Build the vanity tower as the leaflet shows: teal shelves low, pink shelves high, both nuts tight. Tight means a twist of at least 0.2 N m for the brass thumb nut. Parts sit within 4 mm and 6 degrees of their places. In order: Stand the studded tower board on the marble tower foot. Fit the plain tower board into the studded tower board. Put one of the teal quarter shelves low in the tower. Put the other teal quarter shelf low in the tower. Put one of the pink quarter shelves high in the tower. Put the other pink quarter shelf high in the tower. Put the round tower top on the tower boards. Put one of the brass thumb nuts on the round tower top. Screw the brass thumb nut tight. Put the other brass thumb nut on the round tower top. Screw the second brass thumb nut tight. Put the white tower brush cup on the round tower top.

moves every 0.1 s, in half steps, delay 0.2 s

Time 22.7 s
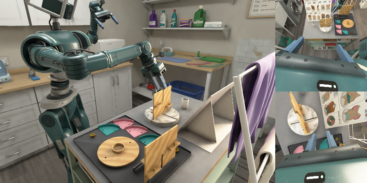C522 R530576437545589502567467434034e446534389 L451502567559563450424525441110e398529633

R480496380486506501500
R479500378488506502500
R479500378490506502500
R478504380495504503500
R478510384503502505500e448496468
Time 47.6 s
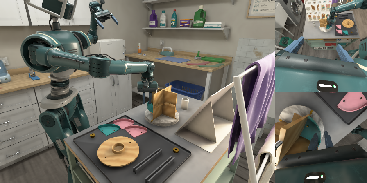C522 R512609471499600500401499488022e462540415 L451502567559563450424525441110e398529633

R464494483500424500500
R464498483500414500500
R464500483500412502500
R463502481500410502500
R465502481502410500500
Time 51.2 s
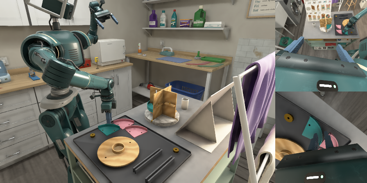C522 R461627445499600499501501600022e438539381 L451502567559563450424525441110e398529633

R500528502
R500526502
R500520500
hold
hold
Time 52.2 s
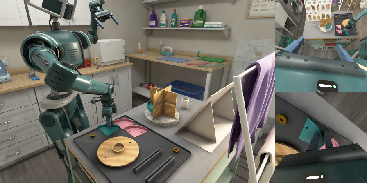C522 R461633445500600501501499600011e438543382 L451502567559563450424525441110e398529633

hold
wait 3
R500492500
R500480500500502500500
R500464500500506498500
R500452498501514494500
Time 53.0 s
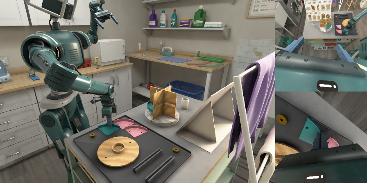C522 R461632445500600501501499600002e438542381 L451502567559563450424525441110e398529633

R501450496501528485500
R503452493502542479500
R502458491505554474500
R502460489510560471500
R500464490512558471500
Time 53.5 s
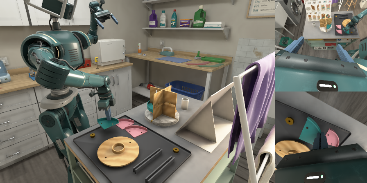C522 R461620444512599501525497597002e431538376 L451502567559563450424525441110e398529633

R500466492513552473500
R503474493512540479500e475498487
R503484495509526486500
R502492498
R500498498502504500500
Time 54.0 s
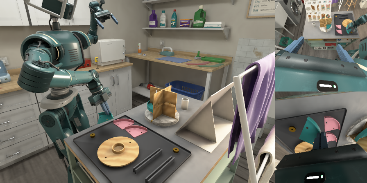C522 R462612442534594501562477575002e423539372 L451502567559563450424525441110e398529633

hold
R500500500500500500500
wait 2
B501501500
B502502500
hold
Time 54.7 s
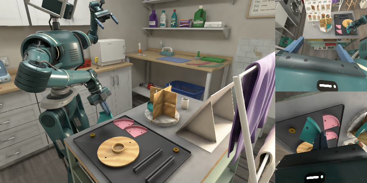C522 R462611441536593501564475573002e422539372 L451502567559563450424525441110e398529634

hold
B500501500
B501501500
B502501500
B502502500
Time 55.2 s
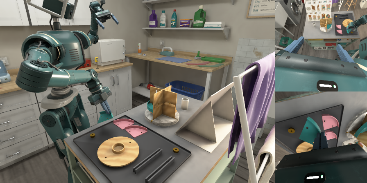C522 R462611442536593501564475573002e423539372 L452502568559563450424525441110e399529634

B502503500
B503503500
B503503501
B504504501
B504504500
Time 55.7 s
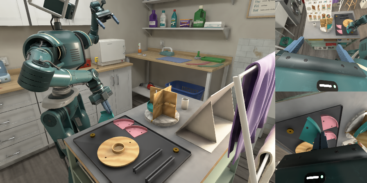C522 R463611443536593501564475573002e424539373 L453502569559563450424525440110e400529635

B504505500
B504505500
B505505500
B506506500
B506506501
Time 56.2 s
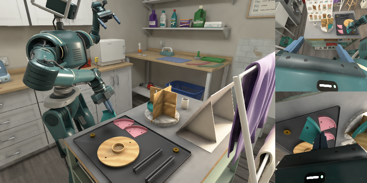C522 R466611446536593501563475573002e427539376 L455502571560563450424525440110e402529638

B506506501
B506507500
B507507500
B507507500
B507507501
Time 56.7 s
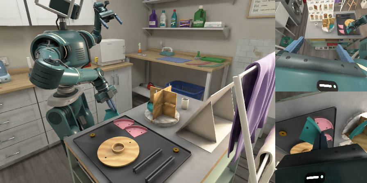C522 R469611449536593501563475573002e430539379 L458502575560563450424525440110e405529641

B507508501
B507508500
B508508500
B508508500
B508508501
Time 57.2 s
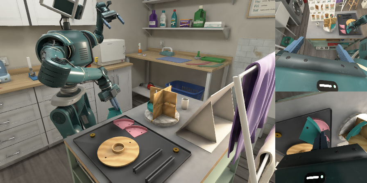C522 R473611453536593501563475573002e434539383 L462502579560563450424525440110e409529645

B507508501
B508508501
B508508500
B508509500
B508509500
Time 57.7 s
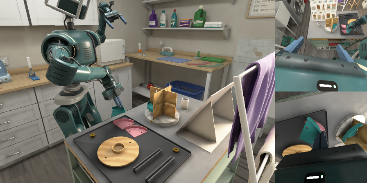C522 R478611458536593501563475574002e439539388 L466502583560563450424525440110e413529649

B508508500
B507508501
B507508501
B507508500
B507507500
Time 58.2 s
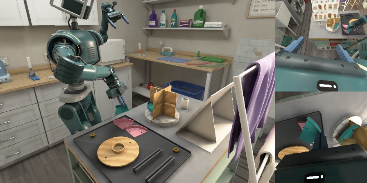C522 R482611462536593501563475574002e443539392 L471502587560563450424525440110e417529654

B507507500
B507507501
B507507501
B506507500
B506506500
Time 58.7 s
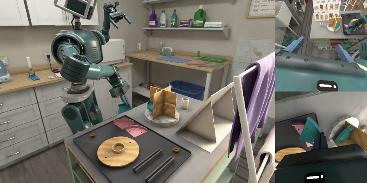C522 R486611466536593501563475574002e447539396 L474502591560563450424525440110e421529658

B505506500
B505505501
B505505500
B505505500
B504505500
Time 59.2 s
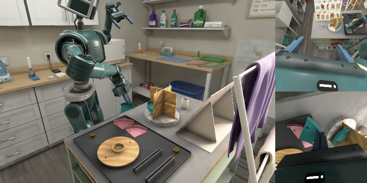C522 R489611469536593501563475574002e450539399 L477502595560563450424525440110e423529661

B504504501
B503503500
B503503500
B502503500
B502502500
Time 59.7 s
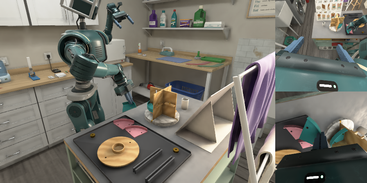C522 R491611471536593501563475574002e452539401 L479502597560563450424525440110e425529663

B502502500
hold
hold
B501501500
B505505500
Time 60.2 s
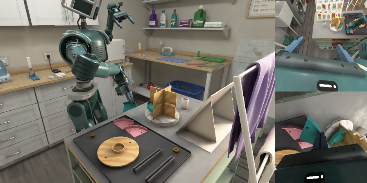C522 R492611472536593501563475574002e453539402 L480502598560563451424525440110e426529663

B512512501
B516517501
B515516501
B508509500
hold
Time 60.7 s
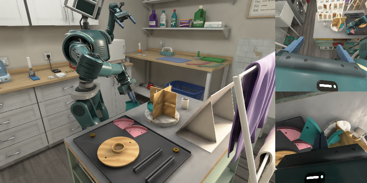C522 R497611477535593501563475574002e459539407 L485502603560563451424525439110e431529669

hold
hold
hold
hold
hold
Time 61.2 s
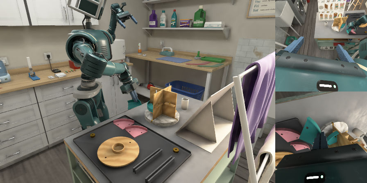C522 R498611479536593501563475574002e459539408 L486502604560563451424525440110e432529670

hold
hold
R507486505502502500500
R515466511504504499500
R525440521506508499500
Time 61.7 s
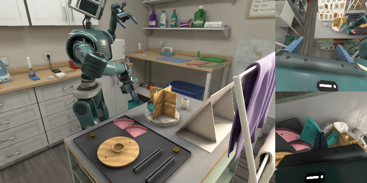C522 R498611479535593501563475574002e459538408 L486502604560563451424525440110e432529670

R535418530508512498500
R543404532510514500500
R546398534510516500500
R546396536510516498500e538450527
R546396536510514498500
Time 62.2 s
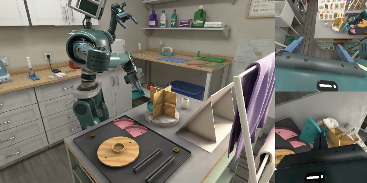C522 R507592485536593504569470565002e466531412 L486502604560563451424525439110e432529670

R548400533510514500500
R551408528511516502500
R564428512509516504500
R576452493507514507500
R592476473506516511500
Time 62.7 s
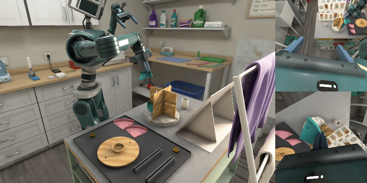C522 R520566493537593507578465552002e475520419 L486502604560563451424525439110e432529670

R602494461503516514500
R605502456501516516500e531496530
R605504456501516516500
R603504454501516514500
R597512456499516515500
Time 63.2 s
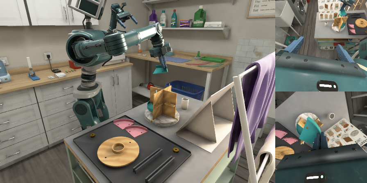C522 R545562485526596506588474539002e483519426 L486502604560563451424525439110e432529670

R577534466499518515500
R554560477499518515500
R528590486497518515500
R509608492497516515500
R497618496497516515500
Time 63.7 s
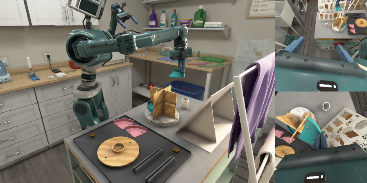C522 R565570476512599504596487524002e493524439 L486502604560563451424525439110e432529670

R496614499497516513500
R498600498498512511500
R498582498500508508500
R498556500499504504500
R500530500
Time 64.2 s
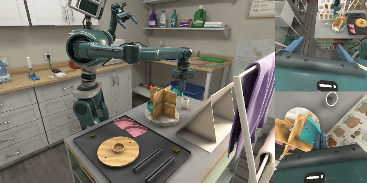C522 R565599476500600501599500511002e496536445 L486502604560563451424525439110e432529670

R500512500
hold
hold
hold
R498504500
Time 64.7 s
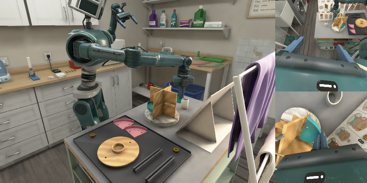C522 R564605476499600500599501510002e496538446 L486502604560563451424525440110e432529670

R494508499
R487516497
R485520495500502498500
R483524495
R483524497
R485522497
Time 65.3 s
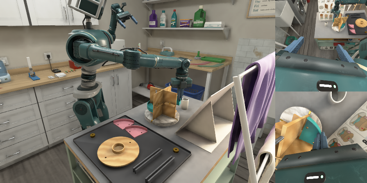C522 R561609475500600500600500509002e494540442 L486502604560563451424525440110e432529670

R487518498
R492516500
R496516499
R500516498
R500516500
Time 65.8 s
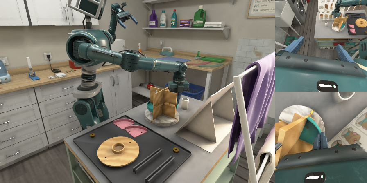C522 R558614475500600500600500509002e493542440 L486502604560563451424525440110e432529670

R500514500
R500510500
R500506500
hold
hold
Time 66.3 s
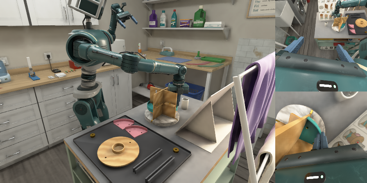C522 R558617474500600500600500509002e493544441 L486502604560563451424525440110e432529670

hold
R500500502500500498520
hold
R500500500500500500500
hold
hold
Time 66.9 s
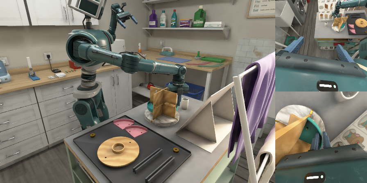C522 R558617475501600500600499509021e493544441 L486502604560563451424525440110e432529670

R500500500
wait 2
R500490500
R502480500
R506464501
R508452500
R510438498499500494500
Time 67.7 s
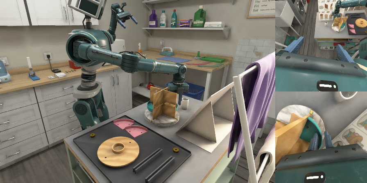C522 R559614475500600500600500509022e493542441 L486502604560563451424525440110e432529670

R504432491498500488500e489462474
R488420482498500478500e470454445
R473410477498500472500e450452426
R462404473498500468500
R460402473498500468500
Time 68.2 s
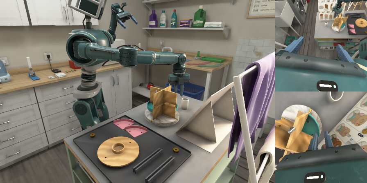C522 R559596472512599498599488510022e487532430 L486502604560563451424525440110e432529670

R458406472496498468500
R453412469494496471500
R441432463490486480500
R428454456484476491500
R414478448476466501500
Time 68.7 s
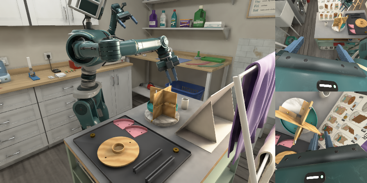C522 R547572465540592495591461513022e469525413 L486502604560563451424525440110e432529670

R408496447473460508500
R410518449474456513500
R417538456477454519500
R434566465480454522500
R445588472485454526500
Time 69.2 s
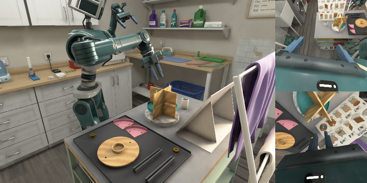C522 R524569452540591490581470550022e448528403 L486502604560563451424525440110e432529670

R455602479489452527500
R457606480493452528500
R457604480495452527500
R457604480497450525500
R458604482499450525500
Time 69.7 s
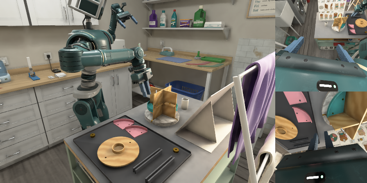C522 R511594445521598494556493583022e440533401 L486502604560563451424525440110e432529670

R460602482500454522500e508510500
R466594484502460518500e515506503
R475580489501470514500
R485558495502482508500
R493536497501492504500
